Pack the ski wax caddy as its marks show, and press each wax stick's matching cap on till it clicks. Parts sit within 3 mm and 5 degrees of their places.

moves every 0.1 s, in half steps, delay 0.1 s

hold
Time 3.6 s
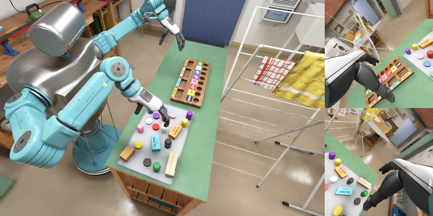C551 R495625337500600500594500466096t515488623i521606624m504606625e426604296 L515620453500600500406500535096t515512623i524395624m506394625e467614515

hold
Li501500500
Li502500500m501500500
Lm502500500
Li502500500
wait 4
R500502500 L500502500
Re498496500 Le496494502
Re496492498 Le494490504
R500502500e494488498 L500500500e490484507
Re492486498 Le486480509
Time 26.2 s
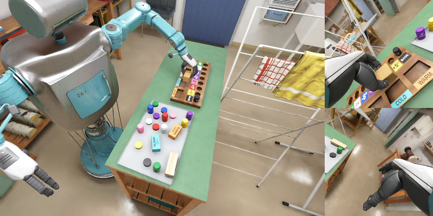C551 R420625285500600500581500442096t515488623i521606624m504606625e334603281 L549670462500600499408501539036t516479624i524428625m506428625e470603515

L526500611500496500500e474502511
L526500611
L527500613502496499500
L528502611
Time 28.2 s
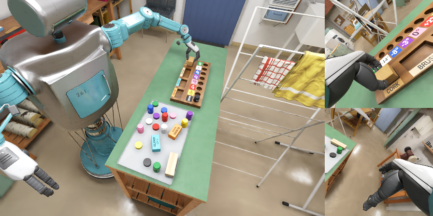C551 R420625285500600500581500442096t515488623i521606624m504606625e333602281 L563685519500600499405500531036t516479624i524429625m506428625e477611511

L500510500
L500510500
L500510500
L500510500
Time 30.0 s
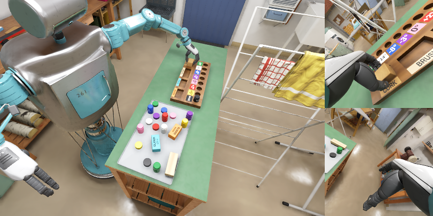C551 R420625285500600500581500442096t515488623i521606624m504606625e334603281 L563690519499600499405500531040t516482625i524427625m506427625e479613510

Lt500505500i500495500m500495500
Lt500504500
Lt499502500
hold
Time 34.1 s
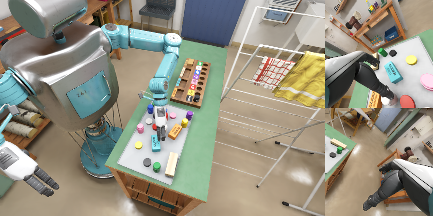C551 R420625285500600500581500442096t515488623i521606624m504606625e334603281 L502676353499600500481500598093t515507625i524399626m507399625e516617449

L489518468499514498500
hold
L499504498
hold
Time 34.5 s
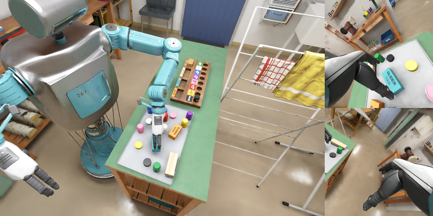C551 R420625285500600500581500442096t515488623i521606624m504606625e334603281 L500679347500600500489500599093t515507625i524399626m507399625e516619441

hold
hold
L501518502501500502500
L501536502
L501552502
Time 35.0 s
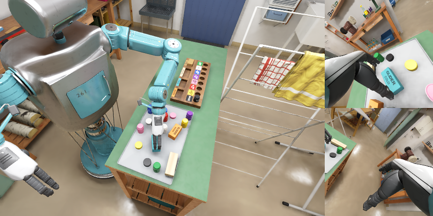C551 R420625285500600500581500442096t515488623i521606624m504606625e334603281 L500681347500600500489500599093t515507625i524399626m507399625e516620441

L500554500t500499500i500502500m500503500
L500544500t500496500i500504500m500505500
L498528501i500504500m500505500
L500514500t500497499i500504499m500505500
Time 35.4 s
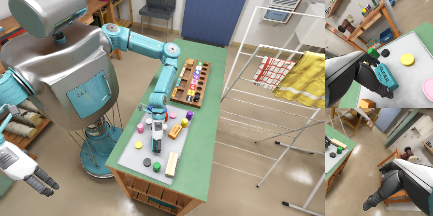C551 R420625285500600500581500442096t515488623i521606624m504606625e334603281 L500691347500600500489500599087t515504625i524402626m507402625e514626440

Lt500497500i500504500m500505501
L500500500t500496500i500504500m500505500
Lt500499500i500506500m500501500
Lt500498500i500501500
Lt500489501i500503500m500504500
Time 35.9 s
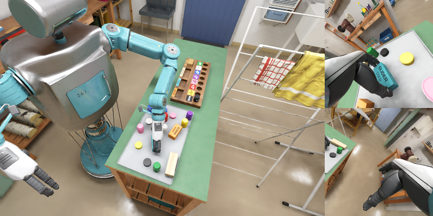C551 R420625285500600500581500442096t515488623i521606624m504606625e334603281 L500692347500600500489500599080t515502624i524407625m507407625e514627440

Lt501479501i499507501m500509500
Lt501474500i499511501m500512499
Lt501476500
L500490500t501476500i499513501m500513499
L501474502
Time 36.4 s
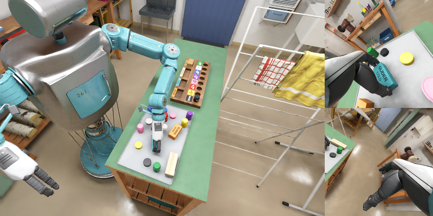C551 R420625285500600500581500442096t515488623i521606624m504606625e334603281 L500692347500600500489500599078t515500624i524407625m507407625e514627440

L503450509
L509426522e511452526
L513424532500494500500e510450537
L514442537500480500500
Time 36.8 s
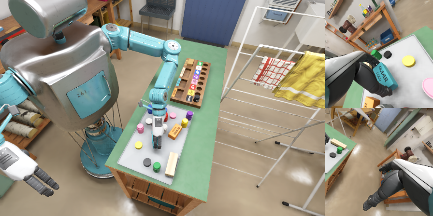C551 R420625285500600500581500442096t515488623i521606624m504606625e334603281 L500683349500600500489500599077t515500624i524408626m507408625e516621443

L514462537500470500500
L515472539500464500500
L516480541500462500500
L517486545500462500500
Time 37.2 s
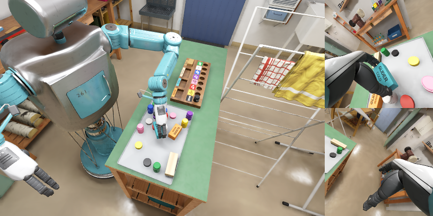C551 R420625285500600500581500442096t515488623i521606624m504606625e334603281 L504673359500600500467500594077t515500624i524408626m507408625e516617453

L520490548500462500500
L521494552503462501500
L521496556503460501500
L521498556500460500500
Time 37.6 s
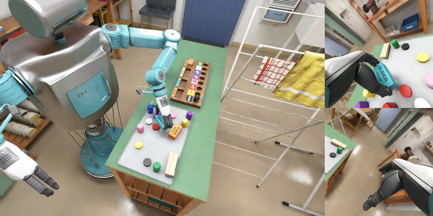C551 R420625285500600500581500442096t515488623i521606624m504606625e334603281 L508671368500600500445500583077t515500624i524408626m507408625e515617459

L521500558500462500500e491494537
L521500558502462499500e492494539
L524500559502462499500e489496537
L525500561500462500500e487494538
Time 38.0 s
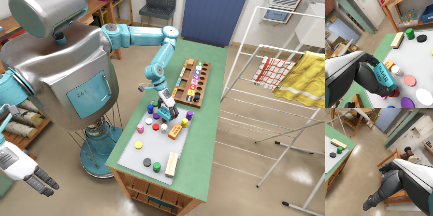C551 R420625285500600500581500442096t515488623i521606624m504606625e334603281 L512671380500600500423500564077t515500624i524408626m507408625e513616467

L523500564500462500500
L525498561502462499500
L524498559502462499500
L524500559500462500500
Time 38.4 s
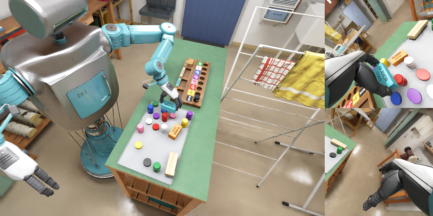C551 R420625285500600500581500442096t515488623i521606624m504606625e334603281 L518670395500600500407500537077t515500624i524408626m507408625e509615477

L522500560500462500500
L521500558500462500500
L521500558502462499500
L521500558503462501500
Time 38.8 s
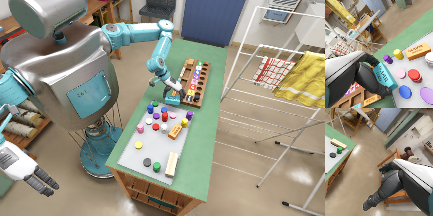C551 R420625285500600500581500442096t515488623i521606624m504606625e334603281 L522670406500600499401500513077t515500624i524408626m507408625e507615482

L524500559500460500500
L525500563500460500500
L526500567500462500500
L525498568502462499500
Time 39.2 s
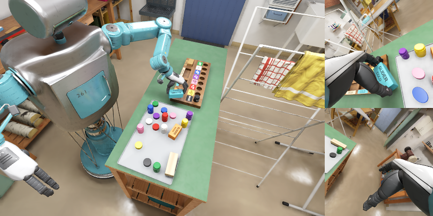C551 R420625285500600500581500442096t515488623i521606624m504606625e334603281 L527671418500600499401500484077t515500624i524408626m507408625e503614488

L525498568502462499500
L526500565500462500500
L526500567500462500500
L528500573499462498500t500476500i500512500
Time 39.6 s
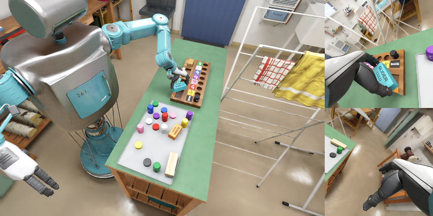C551 R420625285500600500581500442096t515488623i521606624m504606625e334603281 L533671434500600499411500454077t515500624i524408626m507408625e497611495

L529504575499462498500
L526508573500462500500
L525514568502462499500
L524520559502462499500
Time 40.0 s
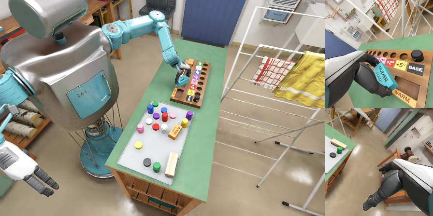C551 R420625285500600500581500442096t515488623i521606624m504606625e334603281 L538672448501600499425500434077t515500624i524408625m507408625e494610499

L518526549500462500500
L515530539499462498500
L512536530501462497500
L507540521502464499500
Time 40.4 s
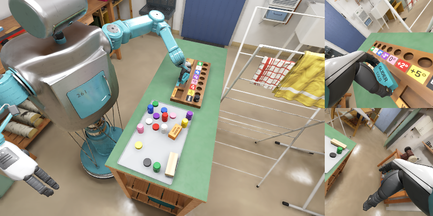C551 R420625285500600500581500442096t515488623i521606624m504606625e334603281 L543677459501600499446500416077t515500624i524408625m507408625e493611500

L504536511500470500500
L502526506500478500500e514504485
L501516502500488500500
hold
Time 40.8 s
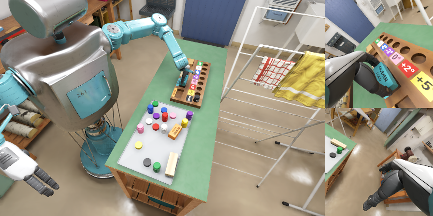C551 R420625285500600500581500442096t515488623i521606624m504606625e334603281 L544684462502600500466500406077t515500624i524408625m507408625e497613496

hold
hold
L500500500
L498502501501498497500
L498506501t502475500m499512499
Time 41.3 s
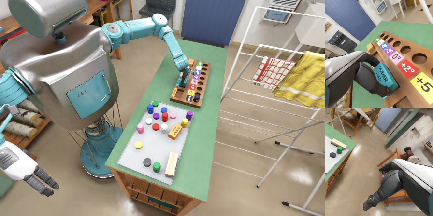C551 R420625285500600500581500442096t515488623i521606624m504606625e334603281 L544685462502600500468500405077t515500624i524408625m507408625e497613495

L497508499
L500510500
L500510500
L500510500
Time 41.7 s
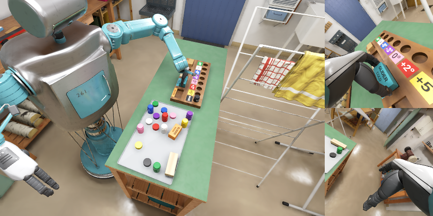C551 R420625285500600500581500442096t515488623i521606624m504606625e334603281 L544687462503600500469501405077t515500625i524408625m506408625e498614495

L500508500
L500508500
L500510500
L500510500
